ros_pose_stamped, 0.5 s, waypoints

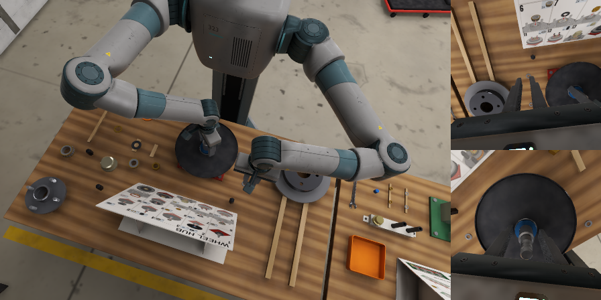R 377 2 87, 0 -1 -100, -70 -71 1, 65. L 505 199 202, 0 0 -100, 0 -100 0, 20. Base. Camera 781 140 1044, -39 -6 -92, -29 96 6
right_pose: {position: {x: 0.3766, y: 0.0021, z: 0.0871}, orientation: {x: 0.925, y: -0.380, z: -0.001, w: 0.003}}
right_gripper: {position: 0.0646}
left_pose: {position: {x: 0.5048, y: 0.1993, z: 0.2018}, orientation: {x: -1.000, y: -0.001, z: 0.001, w: 0.000}}
left_gripper: {position: 0.0196}
base: {forward: 0.0000, left: 0.0000, turn_left: 0.000}

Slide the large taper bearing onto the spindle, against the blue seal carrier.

right_pose: {position: {x: 0.3800, y: -0.0081, z: 0.1964}, orientation: {x: 0.925, y: -0.380, z: -0.001, w: 0.003}}
left_pose: {position: {x: 0.5046, y: 0.1994, z: 0.2019}, orientation: {x: -1.000, y: -0.001, z: 0.000, w: 0.001}}
base: {forward: 0.0001, left: -0.0002, turn_left: -0.001}
